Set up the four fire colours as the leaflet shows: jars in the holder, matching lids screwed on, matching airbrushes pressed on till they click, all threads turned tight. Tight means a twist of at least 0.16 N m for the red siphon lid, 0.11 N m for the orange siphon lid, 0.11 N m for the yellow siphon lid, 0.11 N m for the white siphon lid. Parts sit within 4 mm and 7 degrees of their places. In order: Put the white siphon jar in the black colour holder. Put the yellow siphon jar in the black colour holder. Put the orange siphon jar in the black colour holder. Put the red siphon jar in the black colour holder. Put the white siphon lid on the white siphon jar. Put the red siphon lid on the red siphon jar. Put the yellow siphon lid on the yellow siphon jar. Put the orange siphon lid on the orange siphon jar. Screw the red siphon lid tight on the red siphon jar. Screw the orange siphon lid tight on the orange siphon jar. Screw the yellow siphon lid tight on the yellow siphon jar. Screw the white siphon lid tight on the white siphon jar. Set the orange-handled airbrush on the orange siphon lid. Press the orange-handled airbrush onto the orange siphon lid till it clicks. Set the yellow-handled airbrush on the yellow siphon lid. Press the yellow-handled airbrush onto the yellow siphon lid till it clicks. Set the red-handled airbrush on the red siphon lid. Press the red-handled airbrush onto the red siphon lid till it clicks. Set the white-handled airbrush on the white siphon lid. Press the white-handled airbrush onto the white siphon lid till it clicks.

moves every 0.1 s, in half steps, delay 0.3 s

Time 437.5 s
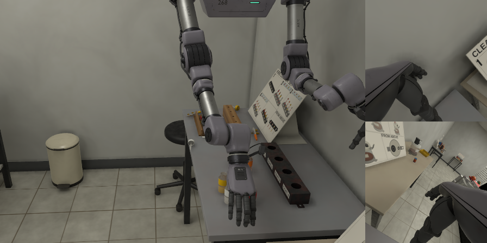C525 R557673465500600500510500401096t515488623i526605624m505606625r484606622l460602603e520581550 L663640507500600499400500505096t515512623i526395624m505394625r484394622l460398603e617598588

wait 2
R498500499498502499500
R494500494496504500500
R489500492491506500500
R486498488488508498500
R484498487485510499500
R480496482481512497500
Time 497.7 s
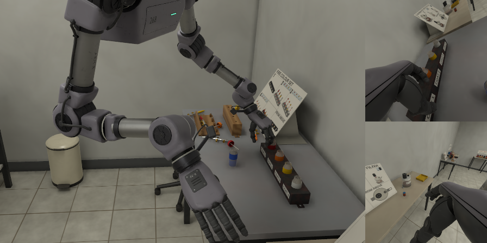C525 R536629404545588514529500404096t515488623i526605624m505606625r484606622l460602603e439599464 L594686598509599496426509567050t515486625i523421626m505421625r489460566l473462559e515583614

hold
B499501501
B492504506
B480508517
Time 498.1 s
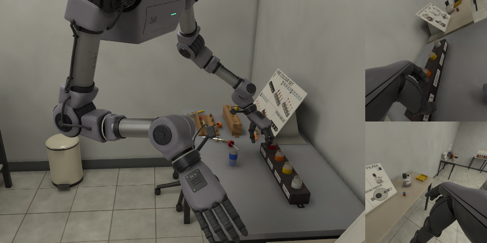C525 R536629404545588514529500404096t515488623i526605624m505606625r484606622l460602603e439599464 L594686598509600496426509566050t515486625i523421626m505421625r489460566l473462559e515583614

B466514529
L495500504 B454518539
B447521545
B443522548
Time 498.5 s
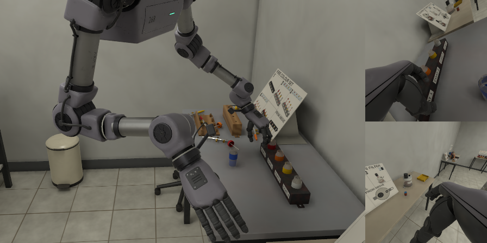C525 R536629410545588515533500405096t515488623i526605624m505606625r484606622l460602603e435599469 L587685605509600497424509564050t515486625i523421626m505420625r489460566l473462559e505583621

B446521546
B453518541
B464514531
B477509520
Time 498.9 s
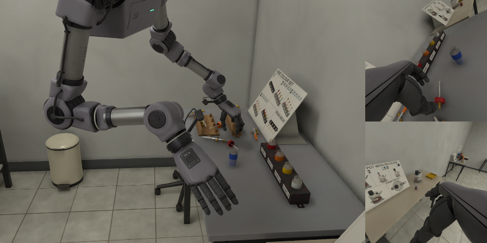C525 R531629435542588521545500411096t515488623i526605624m505606625r484606622l460602603e423599480 L556685636510600498416509553050t515486625i523421626m505420625r489460566l473462559e472583641

hold
hold
hold
hold
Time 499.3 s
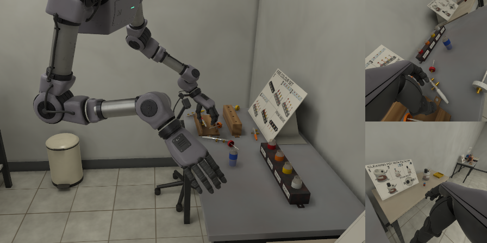C525 R526630451540588524552500414096t515488623i526605624m505606625r484606622l460602603e417599485 L534685653510600499412509546050t515486625i523421626m505420625r489460566l473462559e455583649

hold
hold
hold
Lt500501500i500498500m500501500
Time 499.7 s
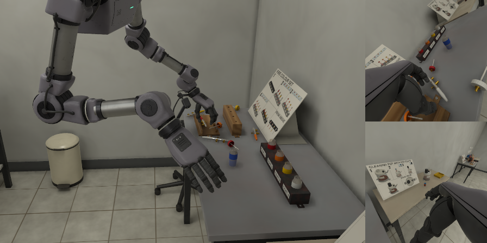C525 R527629450540588524552500414096t515488623i526605624m505606625r484606622l460602603e417599485 L536685652510600499412509546050t515486625i523421626m505420625r489460566l473462559e456583648

Lt501507501i501492501m500512495
Lt500516501i501483501m500526479
Lt501522499i502482500m500531461
Lt500519497i501484497m500523461
Lm500510472
hold
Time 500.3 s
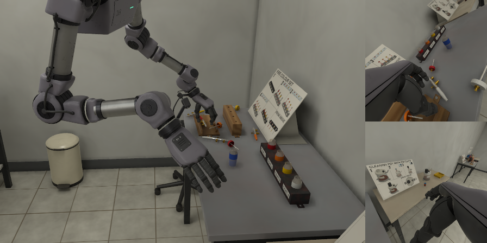C525 R527629450540588524552500414096t515488623i526605624m505606625r484606622l460602603e417599485 L535685652510600499412509546058t515497626i525407627m505441612r489460566l473462559e455583648

Lm500501494
Lm500500497
Lt500496501i500498499
L497502496496496503500t500491502i500501500
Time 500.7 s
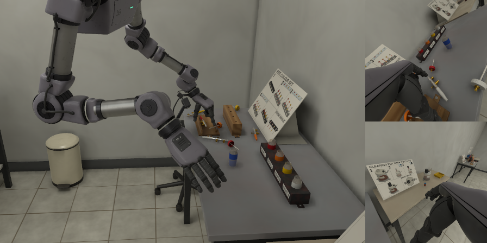C525 R527629450540588524552500414096t515488623i526605624m505606625r484606622l460602603e417599485 L535685652510600499412509546069t515512623i525400626m505457576r489460566l473462559e455583648

L490506493491490504500t500488501i499504499
L483510486485484508500t500487501i499506499
L476512482480478512500t500489500
L475512480477474513500t500490500i499506499
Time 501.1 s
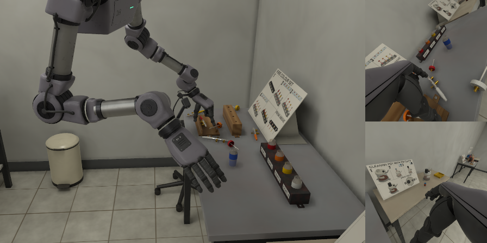C525 R527629450540588524552500414096t515488623i526605624m505606625r484606622l460602603e417599485 L535686651508600496410509543059t515504625i525403627m505457574r489460566l473462559e455583648

L475514480477474513500t500489500i499508500
L475514480477474513500t500490500i499510500
L473514479475474514500t500497500i499511500
L473514479475474514500t500498500i500505500
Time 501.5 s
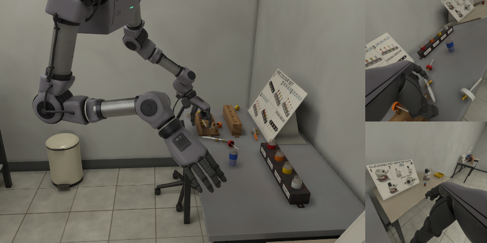C525 R527629450540588524552500414096t515488623i526605624m505606625r484606622l460602603e417599485 L529689647502598481404507526041t515491625i524412626m505457574r489460566l473462559e453584647

L472516480477474513500i500505500
L473514479477476513500
L472514480477476513500t500498500
L479512484481480510500t500497499i500505499
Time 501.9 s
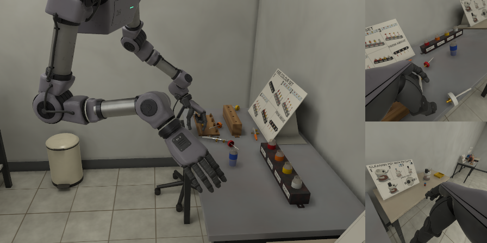C525 R527629450540588524552500414096t515488623i526605624m505606625r484606622l460602603e417599485 L524691641498593464400500506032t515486625i523421626m505457574r489460566l473462559e451585645

L484510487486486509500t500501500i500501500
L492504493493492505500t500499500i500499500
Lt500501500
Lt500499500
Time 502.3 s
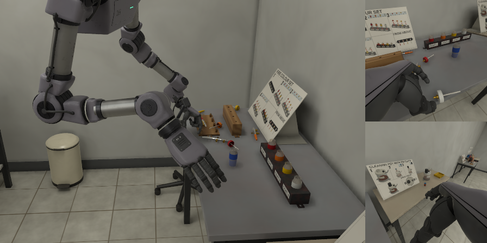C525 R527629450540588524552500414096t515488623i526605624m505606625r484606622l460602603e417599485 L519694637497587451401492492027t515483624i523426625m505457574r489460566l473462559e450586643

L500500500
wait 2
L503514490
L505530482
L503534477
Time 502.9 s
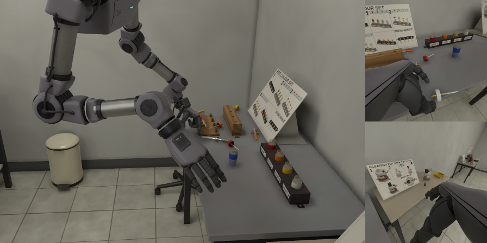C525 R527629450540588524552500414096t515488623i526605624m505606625r484606622l460602603e417599485 L518694637497587450401491491028t515483624i523423626m505457574r489460566l473462559e450586643

L501530482
L499528486500500500500
L500526484
L500516491
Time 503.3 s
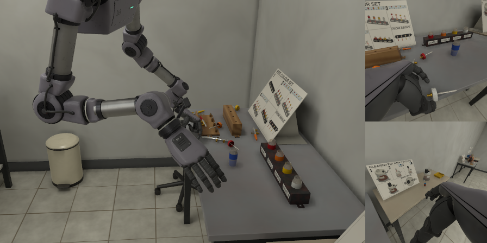C525 R527629450540588524552500414096t515488623i526605624m505606625r484606622l460602603e417599485 L519700633497587450401491491028t515483624i523423626m505457574r489460566l473462559e455590638

L499506497
hold
Lt500498500i500502500
Lt500495500i500505500
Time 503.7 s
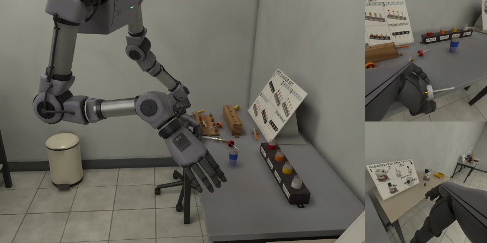C525 R527629450540588524552500414096t515488623i526605624m505606625r484606622l460602603e417599485 L519704631497587450401492491028t515483624i523423626m505457574r489460566l473462559e458592635

hold
Lt500496500i500505500
Lt500496500i500505500
Lt500496500i500505500
Lt500496500i500505500
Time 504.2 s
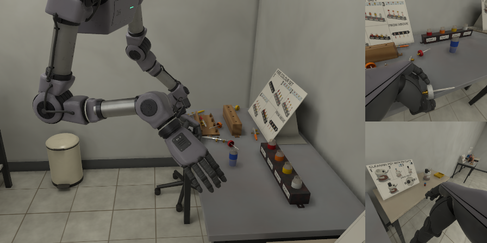C525 R527629450540588524552500414096t515488623i526605624m505606625r484606622l460602603e417599485 L519704631497587450401491491022t515479624i523428626m505457574r489460566l473462559e458592635

Lt500496500i500505500
Lt500496499i500504499
Lt501490498i499510497m500500497r500500498l500500498
Lt502484495i499516494r500500497
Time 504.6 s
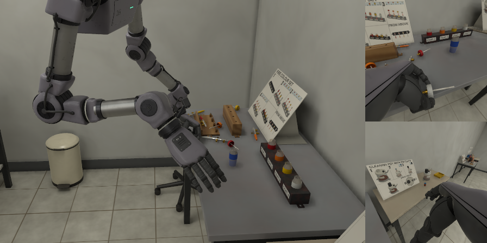C525 R527629450540588524552500414096t515488623i526605624m505606625r484606622l460602603e417599485 L519704631497587450401491491017t515476625i522432626m505457574r489460566l473462559e458592635

Lt502483496m500500497l500500497
Lt502482496i499517495m500500497r500500497
Lt503483496m500500497r500500497l500500498
Lm500500497l500500498
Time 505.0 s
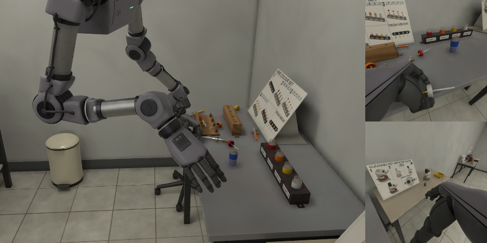C525 R527629450540588524552500414096t515488623i526605624m505606625r484606622l460602603e417599485 L519704631497587450401491491014t514475624i522434625m505456571r489460563l473462558e458592635

Lm500500497r500500497l500500498
hold
L500496500m500500497r500499497l500499498
L500476500
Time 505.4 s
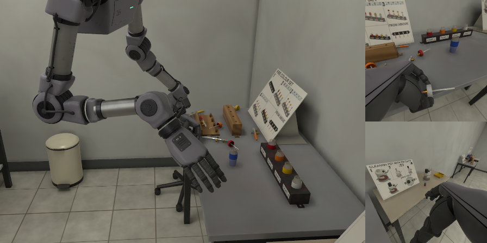C525 R527629450540588524552500414096t515488623i526605624m505606625r484606622l460602603e417599485 L519704631497587450401491491014t514474624i522434626m505456567r489460560l473462555e458592635

L500456500504500500500
L501450498515502497500m500499498r500499499l500499498
L507454495526502494500
L513460493532502492500
